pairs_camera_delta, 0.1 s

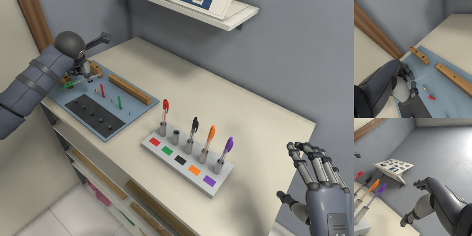R 227 112 432, -10 -37 92, 4 -93 -37, 96, tips 15 -12 123, 21 106 124, 4 106 125, -13 107 122, -28 104 102. L -322 -140 767, 4 62 79, 60 61 -51, 0, tips 18 -35 107, 19 -54 108, 7 -45 64, -10 -42 57, -22 -41 52. Base. Camera 553, 8 -68 -72

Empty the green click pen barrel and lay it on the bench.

R: position x=+0 y=+0 z=+0 thumb thumb_x=+0 thumb_y=+0 thumb_z=+0 index index_x=+0 index_y=+0 index_z=+0 middle middle_x=+0 middle_y=+0 middle_z=+0 ring ring_x=+0 ring_y=+0 ring_z=+0 little little_x=+0 little_y=+0 little_z=+0 | L: position x=+8 y=-8 z=-12 rotation rx=-3.6 ry=-1.4 rz=+5.1 thumb thumb_x=+1 thumb_y=-3 thumb_z=-2 index index_x=+0 index_y=+3 index_z=-2 middle middle_x=+0 middle_y=+0 middle_z=+0 ring ring_x=+0 ring_y=+0 ring_z=+0 little little_x=+1 little_y=+0 little_z=+0 | base forward=+0 left=+0 turn_left=+0.0
